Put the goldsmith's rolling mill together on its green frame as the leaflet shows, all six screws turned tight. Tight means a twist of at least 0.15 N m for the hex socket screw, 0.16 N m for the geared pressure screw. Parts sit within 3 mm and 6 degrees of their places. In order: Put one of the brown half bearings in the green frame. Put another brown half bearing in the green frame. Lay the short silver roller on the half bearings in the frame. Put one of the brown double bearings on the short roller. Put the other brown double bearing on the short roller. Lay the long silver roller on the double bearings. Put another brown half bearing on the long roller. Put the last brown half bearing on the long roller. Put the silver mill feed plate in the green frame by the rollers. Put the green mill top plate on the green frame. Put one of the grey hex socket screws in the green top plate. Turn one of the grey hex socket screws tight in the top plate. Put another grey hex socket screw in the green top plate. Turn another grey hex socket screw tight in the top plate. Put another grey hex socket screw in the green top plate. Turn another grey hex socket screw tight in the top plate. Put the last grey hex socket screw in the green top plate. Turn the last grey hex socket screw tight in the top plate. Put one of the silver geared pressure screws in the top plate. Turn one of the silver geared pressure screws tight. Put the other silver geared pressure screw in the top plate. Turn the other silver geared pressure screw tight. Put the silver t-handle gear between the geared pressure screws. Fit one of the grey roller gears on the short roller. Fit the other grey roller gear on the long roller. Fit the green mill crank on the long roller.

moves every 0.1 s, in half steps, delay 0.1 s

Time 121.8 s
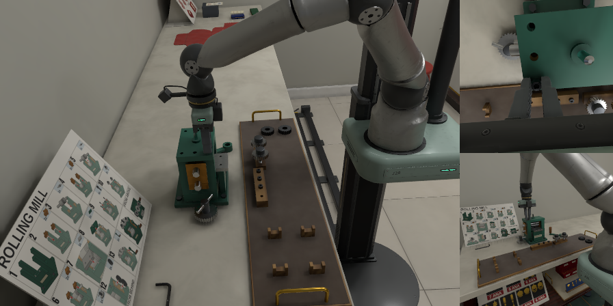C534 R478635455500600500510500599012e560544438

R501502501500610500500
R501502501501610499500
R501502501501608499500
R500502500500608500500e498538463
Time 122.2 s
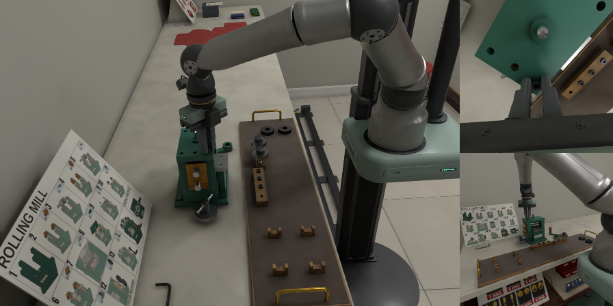C534 R478635455500600500581500559012e561550430

R500502500500610500500
R500502500501610499500
R501502501501610499500e495538469
R501500501500610500500
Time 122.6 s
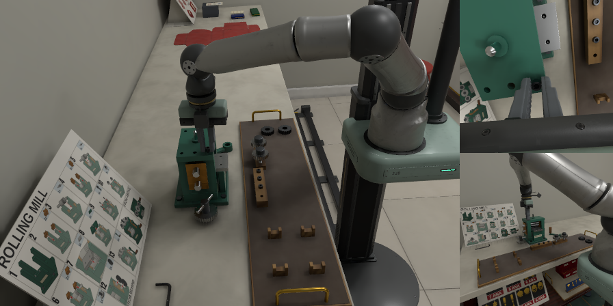C534 R478635455500600500600500491012e560557423

R500500500500610500500
R500500500500608500500e493540473
R500500500500608500500
R500500500501602499500
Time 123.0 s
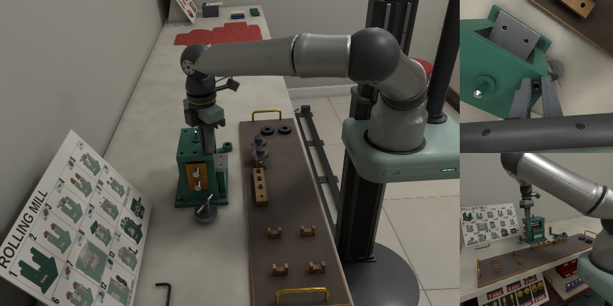C534 R478635455500600500551500414012e559565417

R500500500501564499500
hold
hold
R500500500500500500500
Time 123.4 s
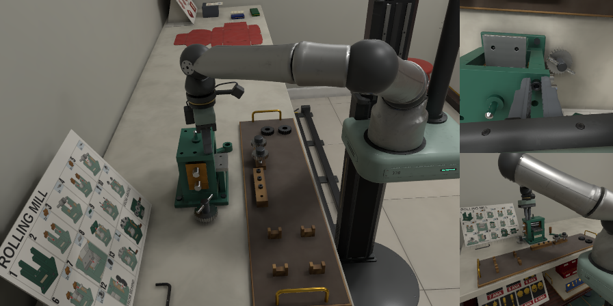C534 R478635455500600500515500401012e558570414

R500500500500500500510
R500504500500500500507
R500506500500492500500e499506499
R501504501500454500500e501492504
R501500501500414500500
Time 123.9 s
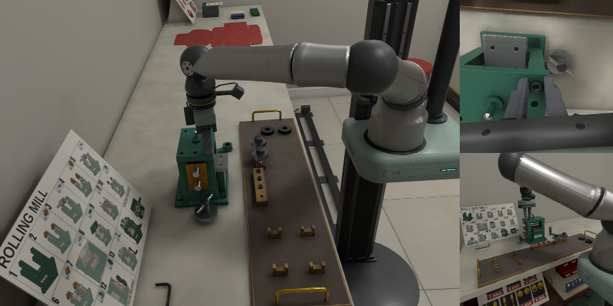C534 R478636455500600500517500402019e558570414

R500500500500394500500e505466520
R500500500500390500500
R500500500499390501500e504466524
R500498500499390501500
